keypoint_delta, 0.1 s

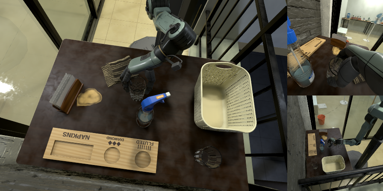R 11 594 257, -6 89 -45, -99 -1 13, 59, tips 20 18 149, 27 96 150, 5 98 150, -16 92 145. Base. Camera 1401, 6 93 36, 100 -6 0

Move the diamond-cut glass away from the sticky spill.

R499498490487509520516509516t501514499i500493500m501493498r500500500 B500500500
